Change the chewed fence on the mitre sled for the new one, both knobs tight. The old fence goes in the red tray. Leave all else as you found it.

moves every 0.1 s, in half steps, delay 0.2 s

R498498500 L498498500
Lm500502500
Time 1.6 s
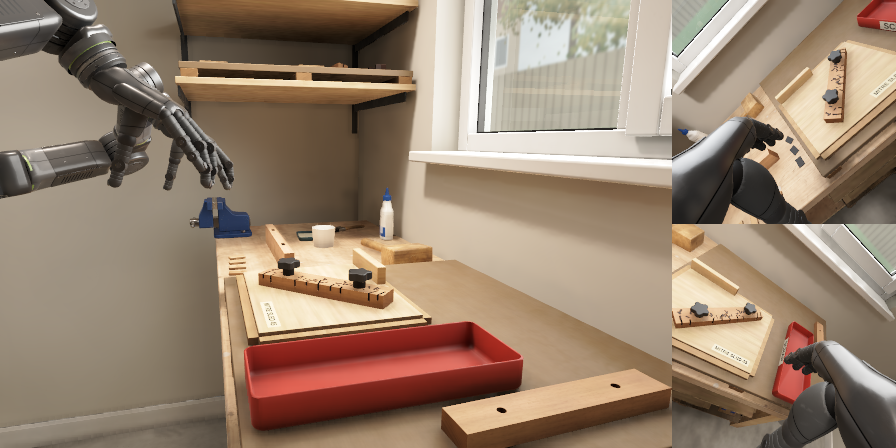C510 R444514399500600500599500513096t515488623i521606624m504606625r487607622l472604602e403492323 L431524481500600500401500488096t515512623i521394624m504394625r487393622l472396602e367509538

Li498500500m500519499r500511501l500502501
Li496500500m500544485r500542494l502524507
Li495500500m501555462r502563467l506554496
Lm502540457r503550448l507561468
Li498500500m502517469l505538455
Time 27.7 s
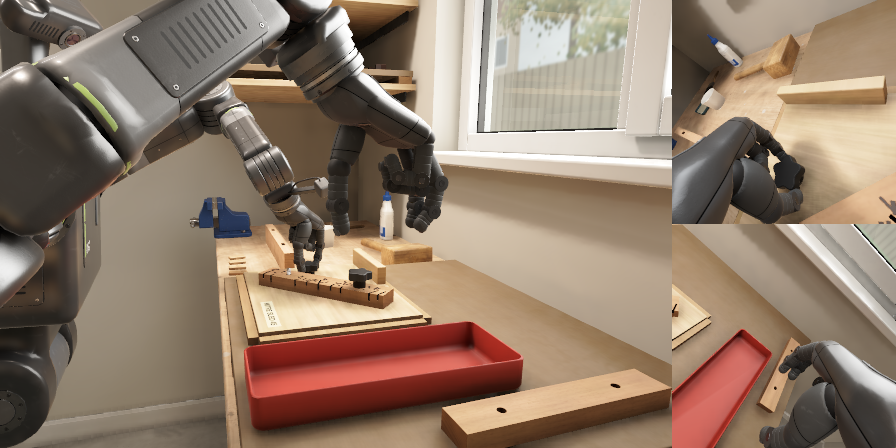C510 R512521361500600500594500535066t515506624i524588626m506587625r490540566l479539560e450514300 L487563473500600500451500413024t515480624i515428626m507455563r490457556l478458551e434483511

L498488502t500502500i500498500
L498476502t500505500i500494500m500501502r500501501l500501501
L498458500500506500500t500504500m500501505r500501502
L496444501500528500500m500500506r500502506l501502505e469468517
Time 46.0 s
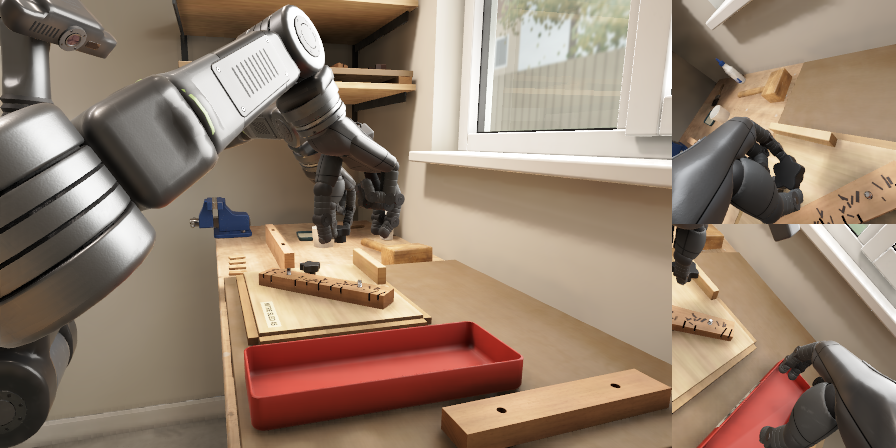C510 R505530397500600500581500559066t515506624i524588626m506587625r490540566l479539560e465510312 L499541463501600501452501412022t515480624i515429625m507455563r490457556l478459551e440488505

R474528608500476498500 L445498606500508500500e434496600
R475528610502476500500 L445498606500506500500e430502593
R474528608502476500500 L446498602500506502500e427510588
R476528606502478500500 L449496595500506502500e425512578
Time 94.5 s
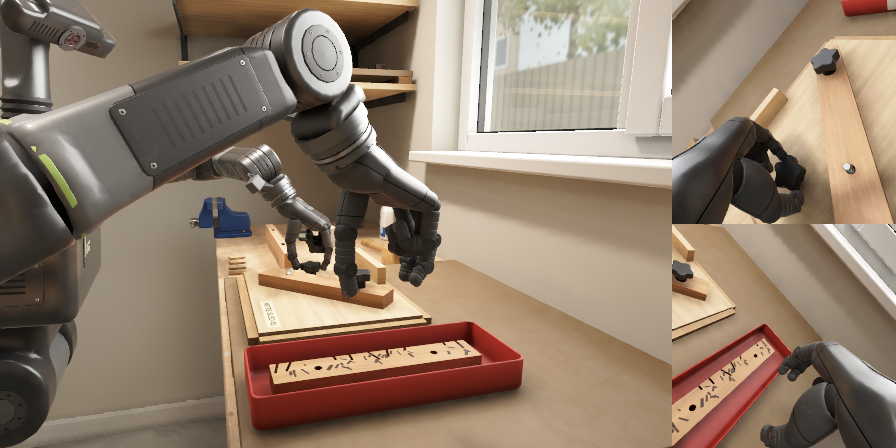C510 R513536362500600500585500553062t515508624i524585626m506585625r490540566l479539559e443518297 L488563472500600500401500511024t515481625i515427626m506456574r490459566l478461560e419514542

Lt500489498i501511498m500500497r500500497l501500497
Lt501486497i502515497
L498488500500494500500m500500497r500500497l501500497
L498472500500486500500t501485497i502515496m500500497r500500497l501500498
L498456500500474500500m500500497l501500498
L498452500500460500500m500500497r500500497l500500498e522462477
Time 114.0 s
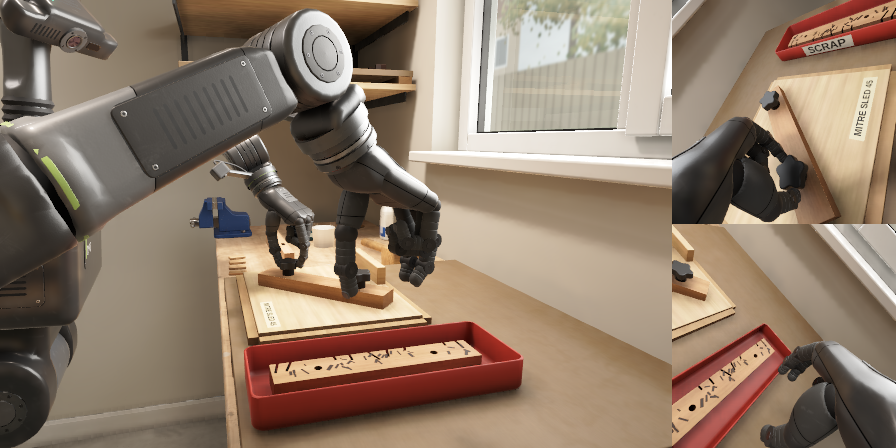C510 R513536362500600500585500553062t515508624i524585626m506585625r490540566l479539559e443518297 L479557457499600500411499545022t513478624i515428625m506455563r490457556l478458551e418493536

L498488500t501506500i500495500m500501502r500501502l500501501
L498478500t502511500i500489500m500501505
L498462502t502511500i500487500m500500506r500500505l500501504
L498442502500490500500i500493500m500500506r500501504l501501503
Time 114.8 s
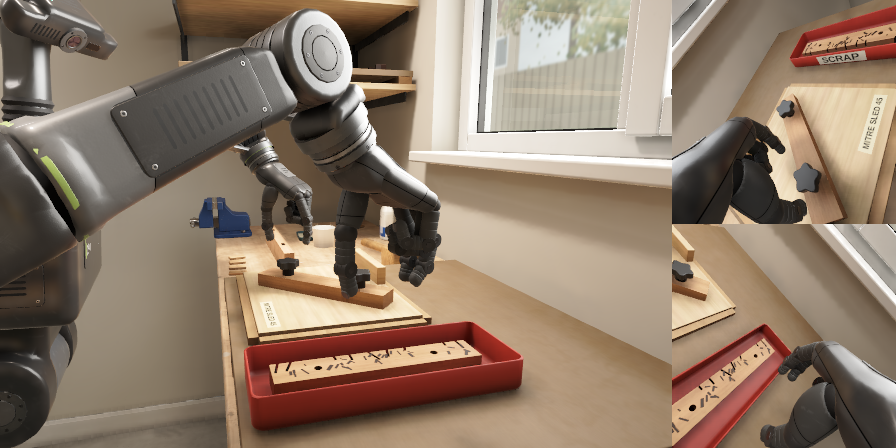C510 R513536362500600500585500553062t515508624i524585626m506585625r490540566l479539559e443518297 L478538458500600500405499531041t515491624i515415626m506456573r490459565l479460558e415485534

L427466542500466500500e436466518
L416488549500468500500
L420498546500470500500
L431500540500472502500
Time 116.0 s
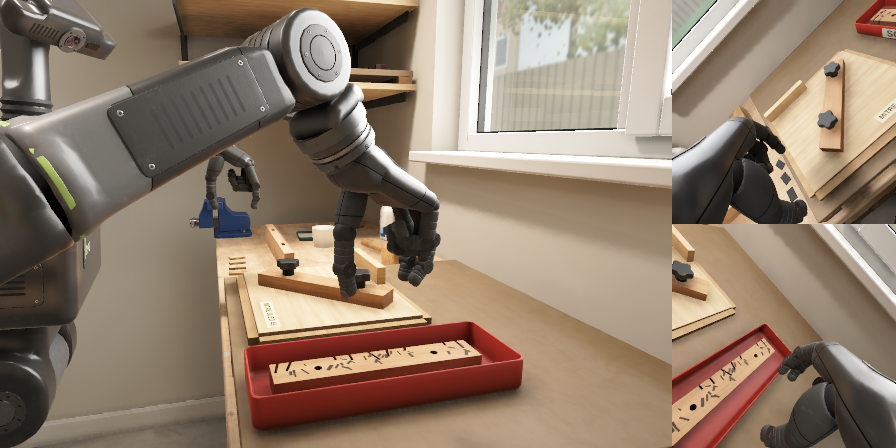C510 R513536362500600500585500553062t515508624i524585626m506585625r490540566l479539559e443518297 L451532473500600500401500490041t515492624i515415626m506456574r490460566l478461559e391478542

hold
hold
hold
hold
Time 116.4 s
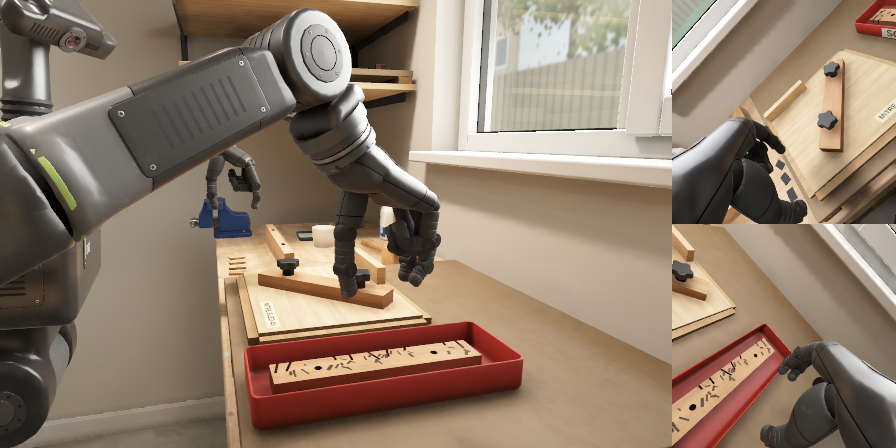C510 R513536362500600500585500553062t515508624i524585626m506585625r490540566l479539559e443518297 L451532473500600500401500490041t515492624i515415626m506456574r490460566l478461559e391478542

hold
hold
hold
hold
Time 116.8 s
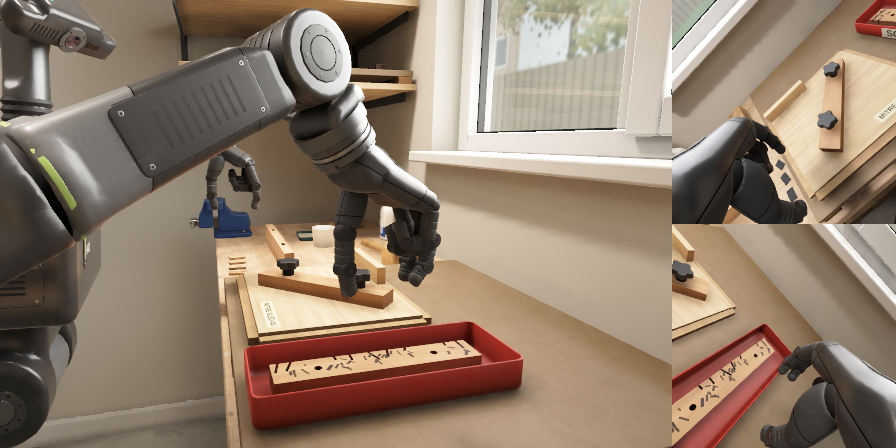C510 R513536362500600500585500553062t515508624i524585626m506585625r490540566l479539559e443518297 L451532473500600500401500490041t515492624i515415626m506456574r490460566l478461559e391478542

done
